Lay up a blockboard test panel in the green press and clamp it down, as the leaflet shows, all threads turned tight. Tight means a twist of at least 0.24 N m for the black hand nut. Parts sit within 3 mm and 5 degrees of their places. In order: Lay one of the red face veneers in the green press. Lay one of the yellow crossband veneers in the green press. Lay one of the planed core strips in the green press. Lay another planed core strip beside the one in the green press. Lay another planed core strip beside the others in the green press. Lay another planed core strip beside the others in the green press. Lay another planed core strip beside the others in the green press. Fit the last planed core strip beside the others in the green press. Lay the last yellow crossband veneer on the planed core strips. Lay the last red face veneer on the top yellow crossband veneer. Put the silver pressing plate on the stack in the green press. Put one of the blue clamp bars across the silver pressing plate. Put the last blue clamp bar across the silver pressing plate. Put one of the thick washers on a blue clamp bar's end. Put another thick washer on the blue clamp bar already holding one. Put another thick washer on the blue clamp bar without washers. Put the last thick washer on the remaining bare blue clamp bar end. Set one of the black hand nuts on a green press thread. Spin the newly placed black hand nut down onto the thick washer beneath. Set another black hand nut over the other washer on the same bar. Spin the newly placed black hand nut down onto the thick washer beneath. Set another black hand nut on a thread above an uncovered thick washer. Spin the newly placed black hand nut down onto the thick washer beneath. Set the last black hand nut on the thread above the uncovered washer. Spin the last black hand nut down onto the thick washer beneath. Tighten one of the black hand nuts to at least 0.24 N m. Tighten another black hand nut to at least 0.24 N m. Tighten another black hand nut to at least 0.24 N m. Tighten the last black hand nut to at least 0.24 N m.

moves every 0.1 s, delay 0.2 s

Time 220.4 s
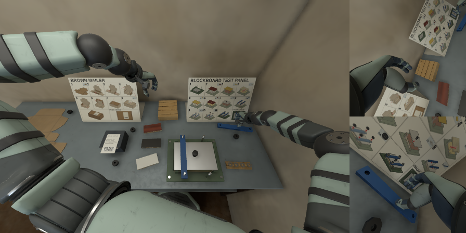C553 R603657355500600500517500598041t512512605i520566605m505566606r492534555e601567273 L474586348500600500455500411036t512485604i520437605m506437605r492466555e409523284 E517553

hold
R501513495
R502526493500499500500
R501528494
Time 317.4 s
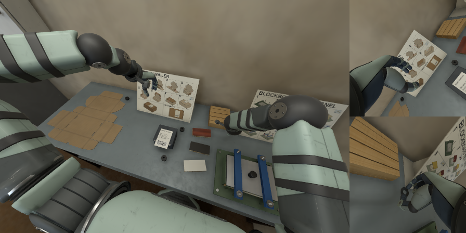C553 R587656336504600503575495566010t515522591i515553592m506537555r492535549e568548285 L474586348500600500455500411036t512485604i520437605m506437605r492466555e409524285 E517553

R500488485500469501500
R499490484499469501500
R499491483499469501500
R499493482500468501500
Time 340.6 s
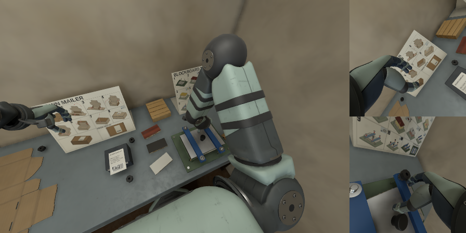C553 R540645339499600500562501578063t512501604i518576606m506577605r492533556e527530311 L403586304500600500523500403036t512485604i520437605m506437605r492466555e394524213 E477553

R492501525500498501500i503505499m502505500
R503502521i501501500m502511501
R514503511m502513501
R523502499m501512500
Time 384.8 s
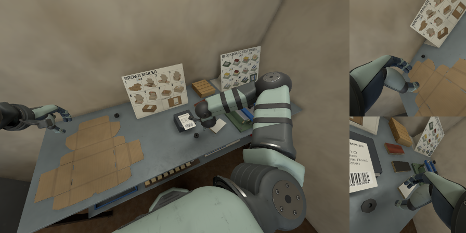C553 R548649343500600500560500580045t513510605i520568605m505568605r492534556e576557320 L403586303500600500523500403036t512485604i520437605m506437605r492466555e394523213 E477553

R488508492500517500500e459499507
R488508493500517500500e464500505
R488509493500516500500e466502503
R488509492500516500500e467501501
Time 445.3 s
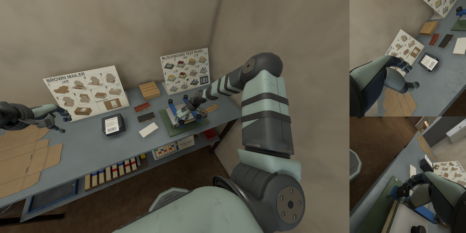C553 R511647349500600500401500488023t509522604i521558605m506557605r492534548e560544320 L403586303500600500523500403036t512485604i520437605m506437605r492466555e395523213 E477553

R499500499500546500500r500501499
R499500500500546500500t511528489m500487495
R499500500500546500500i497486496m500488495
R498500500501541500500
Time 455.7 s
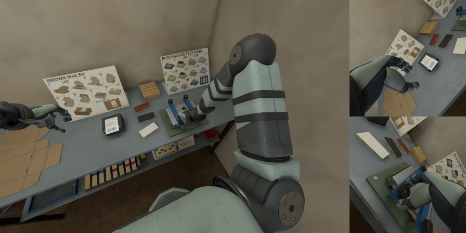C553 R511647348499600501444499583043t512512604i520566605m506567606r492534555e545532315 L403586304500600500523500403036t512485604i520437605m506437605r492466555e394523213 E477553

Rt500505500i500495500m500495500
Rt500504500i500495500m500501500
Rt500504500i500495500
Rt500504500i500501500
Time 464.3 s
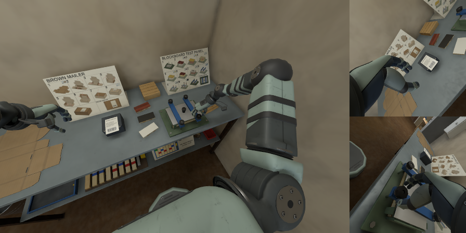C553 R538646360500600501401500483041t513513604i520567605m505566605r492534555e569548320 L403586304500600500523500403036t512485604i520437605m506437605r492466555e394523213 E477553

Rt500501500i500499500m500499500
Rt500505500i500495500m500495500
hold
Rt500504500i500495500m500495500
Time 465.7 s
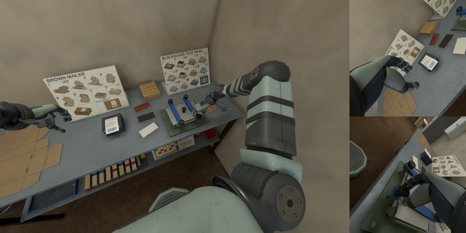C553 R538647361500600500402500482025t513520604i520559605m505557605r492534553e569549320 L403586303500600500523500403036t512485604i520437605m506437605r492466555e394523213 E477553

Ri499483495r500500498
R500499498500502500500
R500499498500512500500t502528489r500500498
R500500498500523500500
R499500498500534500500
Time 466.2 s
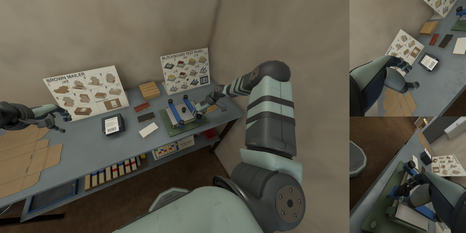C553 R538647361500600501401500483024t513521604i521559605m504555604r492534550e569549320 L403586303500600500523500403036t512485604i520437605m506437605r492466555e394523212 E477553

R499499499500542500500t506528489r500501498
R499500499501545500500e512485488
R499500500501546500500
R498500500500546501500t509529489i496486496r499501499
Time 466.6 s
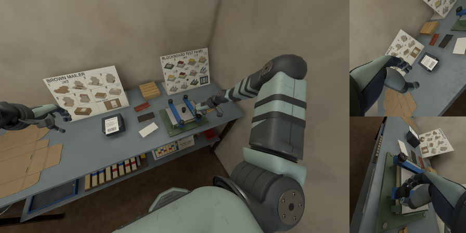C553 R538647361500600500405500532023t509521604i522557605m504555604r492534548e572542316 L403585304500600500523500403036t512485604i520437605m506437605r492466555e394523213 E477553

R498500500500547501500
R498500500500546500500
R498500500500544500500
R497500501501537500500
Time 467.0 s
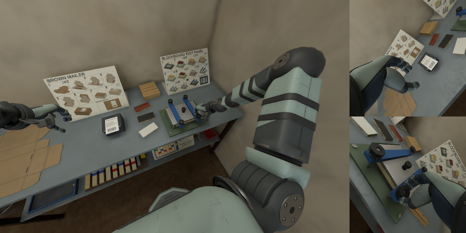C553 R539647361500600500449500586023t510520604i520557605m504555604r491535547e573537314 L403585304500600500523500403036t512485604i520437605m506437605r492466555e394523214 E477553

R497500501501528500500
R498500501500525500500
R498500501500525500500
R497499502501524500500t509530488i498485495m501489496r500501500
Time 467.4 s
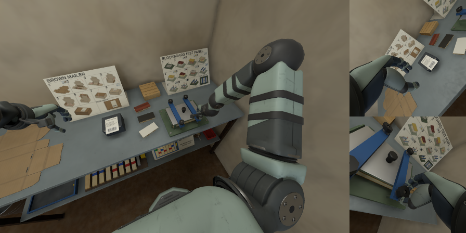C553 R539647361500600500501500600023t510520604i520557605m504555604r491536547e560534316 L403586304500600500523500403036t512485604i520437605m506437605r492466555e394523214 E477553

R497499502501524500500
R497499502501525500500
R497499502501524500500
R497499503501524501500
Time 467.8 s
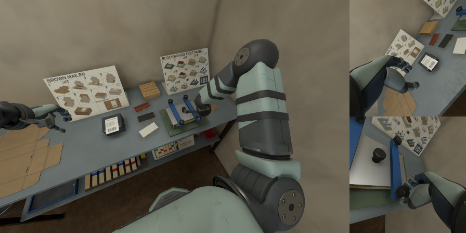C553 R539647360500600500537500593023t510520604i520557605m505555605r491536547e548535318 L403586304500600500523500403036t512485604i520437605m506437605r492466555e394523214 E477553

R497499503501524501500
R497499503501524500500
R497499503501525500500t511530488
R497499503501525501500
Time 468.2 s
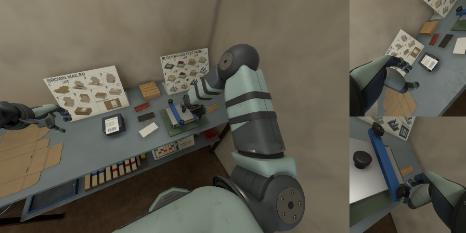C553 R539647360500600500567500574023t510520604i520557605m505555605r491537547e540538319 L403586304500600500523500403036t512485604i520437605m506437605r492466555e394523214 E477553

R497499503501524501500
R497499504501524501500
R497499504501524501500
R497499504501524501500
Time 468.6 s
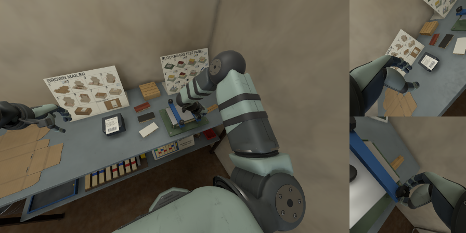C553 R539647360500600500590500544023t511520604i520557605m505555605r491537547e535543320 L403586304500600500523500403036t512485604i520437605m506437605r492466555e394523214 E477553

R497499504500524501500
R497498504500524501500
R497498504501523501500
R497499504501515501500
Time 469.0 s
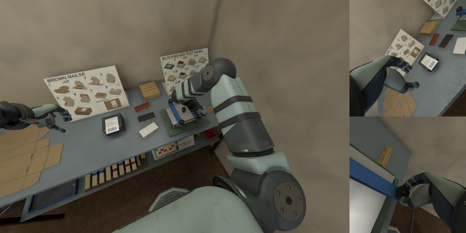C553 R539647360500600500600500509023t511521604i520557605m505556605r491537547e532548322 L403586304500600500523500403036t512485604i520437605m506437605r492466555e394523214 E477553

Rt511529488i498483494m499487494
hold
hold
R501500500500500500500
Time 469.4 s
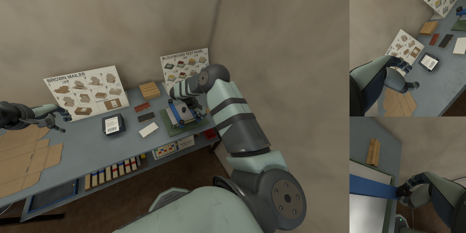C553 R539647360500600499599499487023t511521604i520558605m505556605r491537547e530552323 L403586304500600500523500403036t512485604i520437605m506437605r492466555e395523214 E477553

hold
hold
Ri497482494m501489496
R502500499500500500500
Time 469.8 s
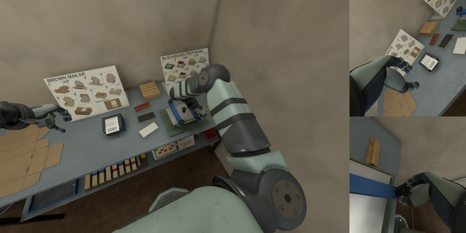C553 R539647359501600499599499487023t515521604i520559605m504554604r491537547e531552323 L403586304500600500523500403036t512485604i520437605m506437605r492466555e395523213 E477553

hold
Rt504529488m500490496
hold
hold
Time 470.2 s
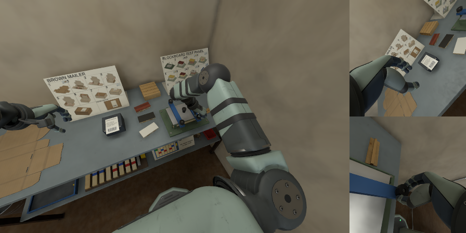C553 R539647359501600499599499488023t517521604i520559605m505554605r491537547e531552322 L403586304500600500523500403036t512485604i520437605m506437605r492466555e395523213 E477553

R502500499t502529488
hold
hold
Rt501529488
R501499501t500518495i499489498m500494498
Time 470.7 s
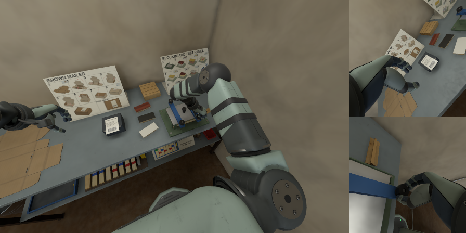C553 R539647358501600499599499487023t517521604i519559605m505554605r491537547e531551322 L403586303500600500523500403036t512485604i520437605m506437605r492466555e395523213 E477553

R500498505501499501500t500503500i500498500m500499500
R499498507502498502500t501499500i500501500m500500499
R499498506501498501500m500500499
R499498504500497501500t502500499m501499499
Rt501500500i500501500m501499499
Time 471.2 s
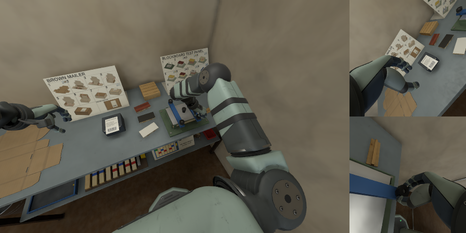C553 R539647360500600500599500489027t515519605i520560606m505556606r491537547e531551323 L403585304500600500523500403036t512485604i520437605m506437605r492466555e395523213 E477553

R499499502501498500500t501496500i500504500m501501499
Rt499493500i500508500m501506499r500498503
Rt497493500m501508499r500499504
Rt496496500i500504500m500507499r500499504
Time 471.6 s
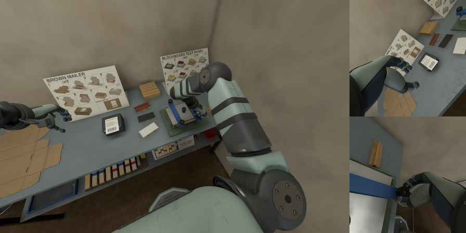C553 R539647360500600500600500492031t517517604i520562606m505560606r491537547e531551322 L403586304500600500523500403036t512485604i520437605m506437605r492466555e395523213 E477553

Rt497499500i500500499m500503500r501499505
R500495499i500498500m500500501
R500485498r500499504
R501480498
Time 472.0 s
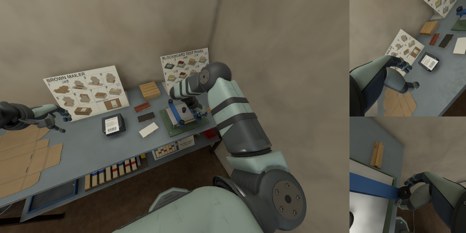C553 R539646361500600501600500492044t514511604i520568605m506568605r491535552e531551322 L403586303500600500523500403036t512485604i520437605m506437605r492466555e395523213 E477553

R501488498
hold
hold
hold
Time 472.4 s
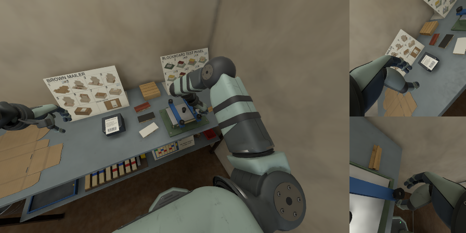C553 R539641360500600501600500492043t513511604i520566605m506567606r491534555e532546320 L403586303500600500523500403036t512485604i520437605m506437605r492466555e395523213 E477553

hold
hold
hold
hold
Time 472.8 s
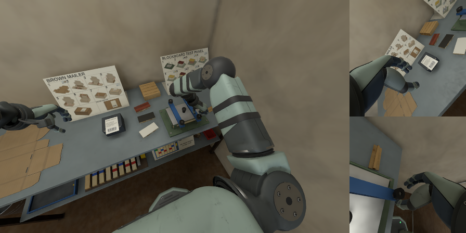C553 R539641360500600501600500492043t513511604i520566606m506567606r491534555e531546320 L403586303500600500523500403036t512485604i520437605m506437605r492466555e395523213 E477553

hold
hold
R503505498499492500500i500501500
R504511496499484500500
R503514496500482500500
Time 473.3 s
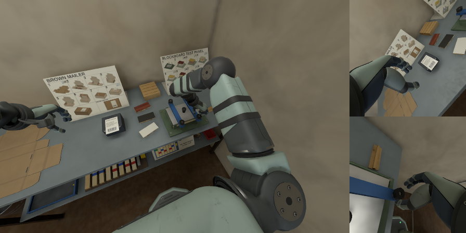C553 R539641360500600501600500494043t513511604i520566606m506567606r491534555e531546320 L403586303500600500523500403036t512485604i520437605m506437605r492466555e395523213 E477553

R502513497500480500500
R502508499500470500500
R501503500500459501500
R502500499500454500500
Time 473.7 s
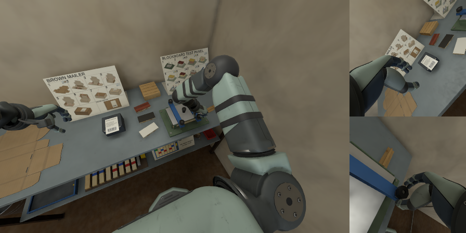C553 R539647359500600500597500525043t513511604i520567605m506567606r491534555e533545320 L403586303500600500523500403036t512485604i520437605m506437605r492466555e395523213 E477553

R502499499500453500500
R501500499500453501500
R501500499500453501500
R501500500500455501500
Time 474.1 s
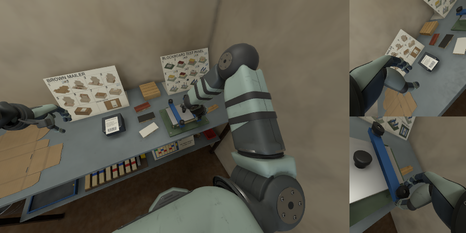C553 R539647359500600499557500582043t513511604i520567605m506567606r491534555e541538318 L403586303500600500523500403036t512485604i520437605m506437605r492466555e395523213 E477553

R501500500500458501500
R501499500500471500500
R500499500501488500500
hold
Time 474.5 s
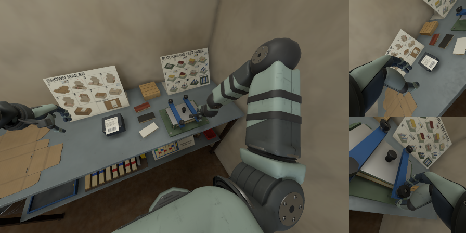C553 R539647359500600500497500600043t513511604i520567605m506567606r491534555e559534315 L403586304500600500523500403036t512485604i520437605m506437605r492466555e394523213 E477553

Ri500499500m500499500
R500499499t499504500i500496500m500495500
Rt499505500i500495500m500494500
Ri500495500m500494500
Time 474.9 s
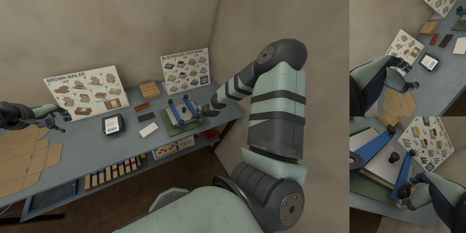C553 R539647359500600500492500600043t513512604i520567606m506567606r491534555e563534315 L403586304500600500523500403036t512485604i520437605m506437605r492466555e395523213 E477553

Rt500504500i500494500m500494500
Rt500504501i500494500m499499500
Rt500504500i500500499
Rt500504500i500501499
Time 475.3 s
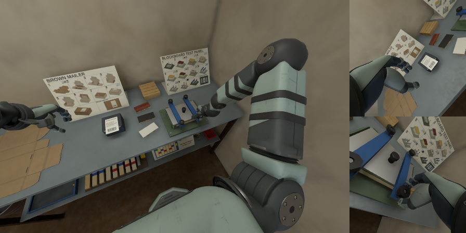C553 R539647360500600500492500600031t512517604i520561606m506561606r491534555e563534315 L403586304500600500523500403036t512485604i520437605m506437605r492466555e394523213 E477553

Rt500502499i500497499m500498499
Rt501513497i499489498m500491497r500500499
Rt502521493i499485497m500487495r500500497
Rt502523493i498485497m500487496
Rt502525491i498484496m500487495
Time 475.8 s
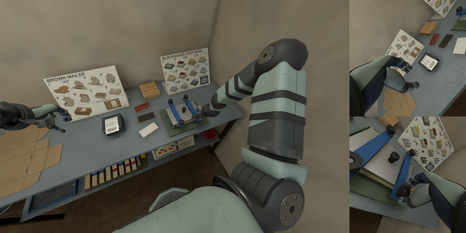C553 R539647359500600500492500600028t513520604i520561605m505560605r491534555e563534315 L403586303500600500523500403036t512485604i520437605m506437605r492466555e394523213 E477553

Rt503528489i498483495m500487495r500500498
Rr500500498
Ri498482495r500500498
Rr500500498
